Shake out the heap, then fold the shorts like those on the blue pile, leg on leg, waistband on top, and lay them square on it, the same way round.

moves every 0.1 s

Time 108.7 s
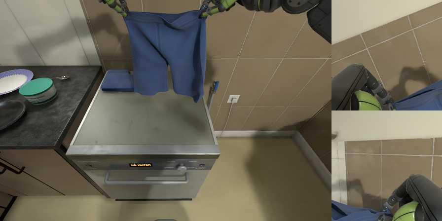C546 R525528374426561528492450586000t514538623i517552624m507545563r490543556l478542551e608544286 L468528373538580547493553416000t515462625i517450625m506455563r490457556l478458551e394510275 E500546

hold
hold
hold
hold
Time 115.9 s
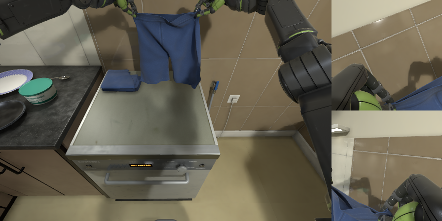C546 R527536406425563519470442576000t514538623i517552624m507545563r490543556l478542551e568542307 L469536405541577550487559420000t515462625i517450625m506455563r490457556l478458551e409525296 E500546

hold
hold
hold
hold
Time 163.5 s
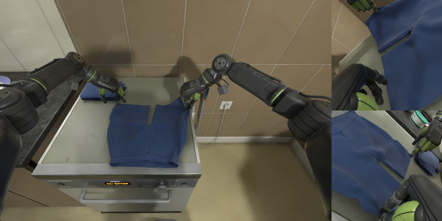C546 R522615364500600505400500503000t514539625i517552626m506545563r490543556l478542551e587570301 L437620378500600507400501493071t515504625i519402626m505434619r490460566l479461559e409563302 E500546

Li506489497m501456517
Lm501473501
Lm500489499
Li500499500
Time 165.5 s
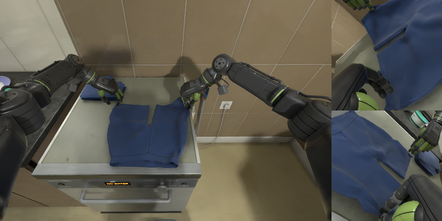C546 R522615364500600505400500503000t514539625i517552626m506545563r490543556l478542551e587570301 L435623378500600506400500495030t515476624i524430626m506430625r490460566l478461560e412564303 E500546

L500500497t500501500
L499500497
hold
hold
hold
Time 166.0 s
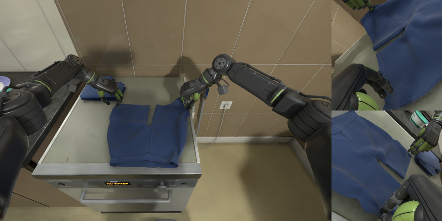C546 R522615364500600505400500503000t514539625i517552626m506545563r490543556l478542551e587570301 L434624377500600506400500495031t515476624i524430626m506430625r490460566l478461560e412565303 E500546

hold
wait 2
L501499497
hold
hold
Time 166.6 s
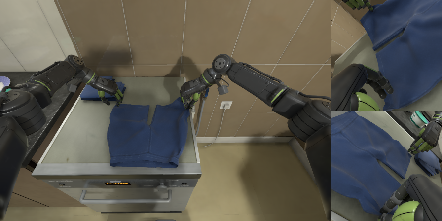C546 R522615364500600505400500503000t514539625i517552626m506545563r490543556l478542551e587570301 L434624377500600506400500495031t515476624i524430626m506430625r490460566l478461560e412565303 E500546

L501498497
hold
hold
L500500498
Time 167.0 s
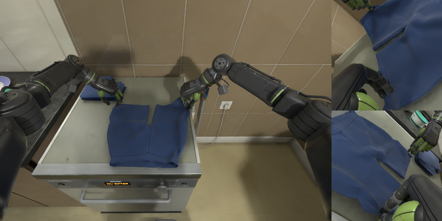C546 R522615364500600505400500503000t514539625i517552626m506545563r490543556l478542551e587570301 L434624377500600506400500495031t515476624i524430626m506430625r490460566l478461560e412565303 E500546

L500502498
L501505497
L501506497
L501506498
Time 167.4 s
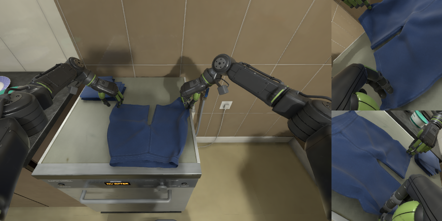C546 R522615364500600505400500503000t514539625i517552626m506545563r490543556l478542551e587570301 L434626377500600506400500495031t515476624i524430626m506430625r490460566l478461560e412566303 E500546

L501506498
L501507497
L501507497
L501505498
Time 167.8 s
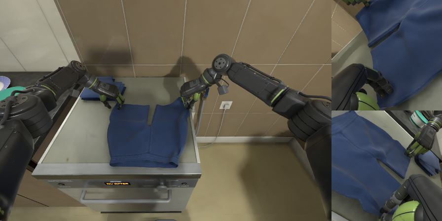C546 R522615364500600505400500503000t514539625i517552626m506545563r490543556l478542551e587570301 L434630377500600506400500495031t515476624i524430626m506430625r490460566l478461560e414568304 E500546

L501502498
hold
L500501497
Li500499500
hold
Lt500495500i500505500m500505500
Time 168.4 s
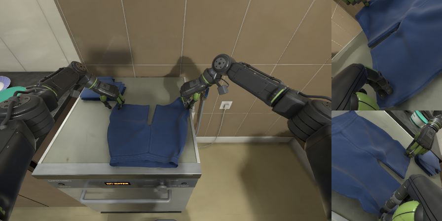C546 R522615364500600505400500503000t514539625i517552626m506545563r490543556l478542551e587570301 L435630377500600506400500495030t515476624i523431625m506431625r490460566l478461560e415568304 E500546

L501501498
L503501498t500495500i500505500m500505500
L504501497t500496500i500505500m500505500
L503501497t500496500i500505500m500505500
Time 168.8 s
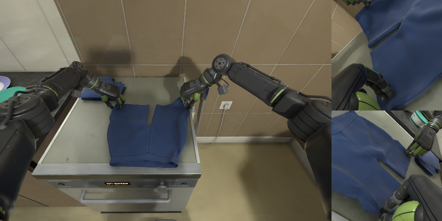C546 R522615364500600505400500503000t514539625i517552626m506545563r490543556l478542551e587570301 L436630377500600506400500495016t515470624i523439625m506438625r490460566l478461560e415568304 E500546

L502500497t500496500i500504500m500505500
L502500498t500496500i500504500m500505500
L502500498t500495500i500504500m500505500
Lt500495500i500504500m500505500
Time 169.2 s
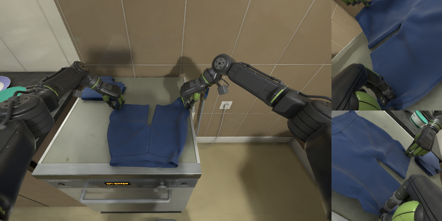C546 R522615364500600505400500503000t514539625i517552626m506545563r490543556l478542551e587570301 L437630377500600506400500496008t515466625i523443625m506443625r490460566l478461560e415568304 E500546

L501501497t500494500i500504500m500505500
Lt500495500i500504500m500505500
Lt500494499i500504500m500506499
Lt500492500i500504500m500506500
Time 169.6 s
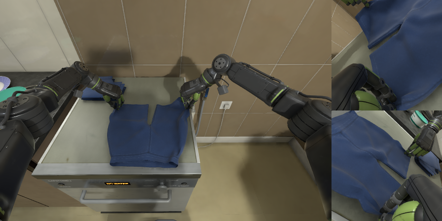C546 R522615364500600505400500503000t514539625i517552626m506545563r490543556l478542551e587570301 L437630377500600506400500495000t516462625i524448626m506449626r490460566l478461560e414568304 E500546

Lt499492499i500505499
L499501498t500492497i500503499m500503498
Lt501482494i498509497m499509495r500500498l501500498
Lt501474491i496512496m498512494r500500497
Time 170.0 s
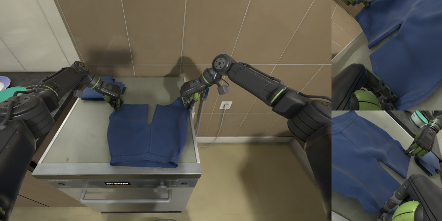C546 R522615364500600505400500503000t514539625i517552626m506545563r490543556l478542551e587570301 L437630378500600506400500495000t516461626i524450626m507450626r490460566l479461559e415568304 E500546

L500501497t502472490i496512495m498513494r500500497l501500497
Lr500500497
Lr500500497l501500497
Lr500500497
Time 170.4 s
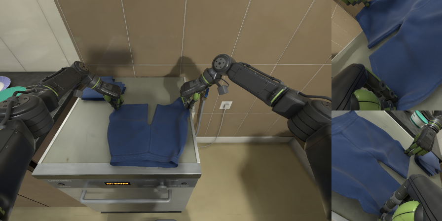C546 R522615364500600505400500503000t514539625i517552626m506545563r490543556l478542551e587570301 L437630378500600506400500495000t516460626i525451625m508451626r490460562l479461556e414568304 E500546

Lr500500497l500500498
Lr500499497l500500498
Ll500499498
L499499497r500499498l500499498e502497500
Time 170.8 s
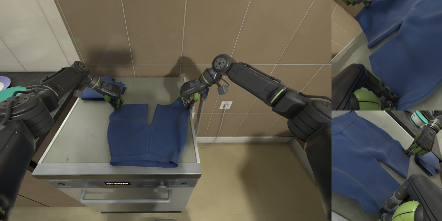C546 R522615364500600505400500503000t514539625i517552626m506545563r490543556l478542551e587570301 L437630378500600506400500495000t516460626i525451625m508451626r490459558l479460553e414568304 E500546

L499497497r500499498
L498495497l500499499
L498493497r500499499
L497490497r499499499l500499499
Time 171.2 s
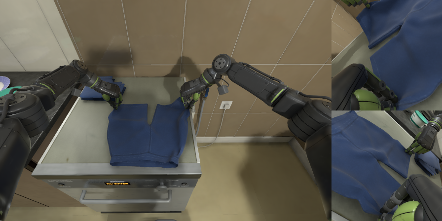C546 R522615364500600505400500503000t514539625i517552626m506545563r490543556l478542551e587570301 L436628377500600506400500495000t516460626i525451625m508451626r490458556l478459551e413566303 E500546

L496490496r499499499
L495491496
L494492497r500499500
L493493496
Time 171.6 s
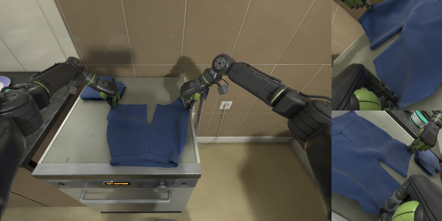C546 R522615364500600505400500503000t514539625i517552626m506545563r490543556l478542551e587570301 L434625377500600506400500495000t516460626i525451625m508451626r490457556l478459551e411565303 E500546

L492494496
L493495496
L493496497
L495497497
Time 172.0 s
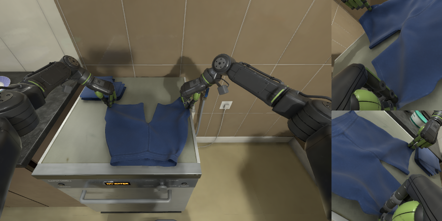C546 R522615364500600505400500503000t514539625i517552626m506545563r490543556l478542551e587570301 L431624376500600506400500495000t516460626i525451625m508451626r490457556l478459551e409564302 E500546

L497498497
hold
hold
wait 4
R500500499 L500498497501500500500
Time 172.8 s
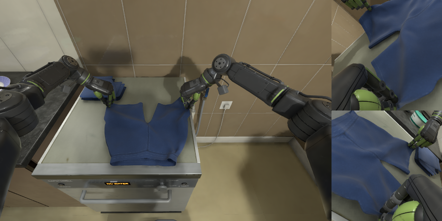C546 R522615364500600505400500503000t514539625i517552626m506545563r490543556l478542551e587570301 L430624376500600506400500495000t516460626i525451625m508451626r490457556l478459551e409564302 E500546

R499501499 L499498497
R499502499 L498498497501500500500
R499503499 L498498498502500500500
R498505498 L497498498502499500500
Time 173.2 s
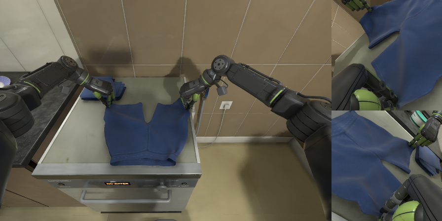C546 R521616364500600505400500503000t514539625i517552626m506545563r490543556l478542551e587570301 L429623375500600508400500495000t516460626i525451625m508451626r490457556l478459551e406564301 E500546

R497506498 L497498497503499500500
R496507499 L496498496503499500500
R495508499 L495499497503499500500
R495508499 L494499497503498500500
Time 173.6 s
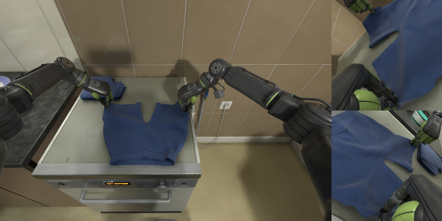C546 R519620364500600505400500503000t514539625i517552626m506545563r490543556l478542551e585572301 L427623375500599512400500494000t516460626i525451625m508451626r490457556l478459551e401563298 E500546

R496508499e495501502 L495499497503498500500
R496507498 L495499497
R495506498 L495499497501500500500
R495508498 L495499498
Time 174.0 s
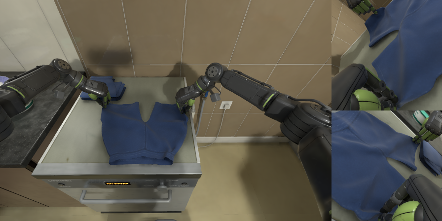C546 R517624363500600505400500503000t514539625i517552626m506545563r490543556l478542551e584573302 L424623375499599515400501492000t516460626i525451625m508451626r490457556l478459551e398563296 E500546

R495507499 L495499498
R495506499 L496500498
R496505498 L497500498
R497504498 L497499498
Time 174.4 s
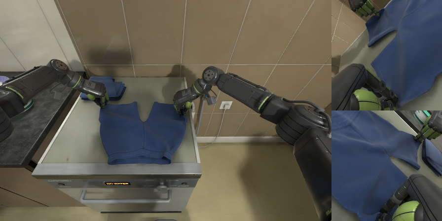C546 R515627363500600505400500503000t514539625i517552626m506545563r490543556l478542551e582575302 L422624375500599515400501492000t516460626i525451625m508451626r490457556l478459551e398564295 E500546

R497503498 L498499498
R498502498 L499499498
R499501498 L499499498
hold
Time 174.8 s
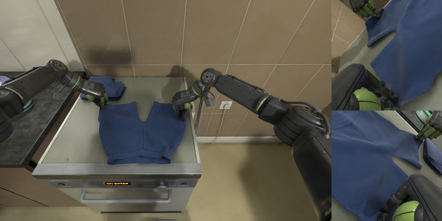C546 R514628363500600505400500503000t514539625i517552626m506545563r490543556l478542551e582575302 L421624374500599515400501492000t516460626i525451625m508451626r490457556l478459551e398564295 E500546

hold
L501498499
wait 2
R503498500
R506498500
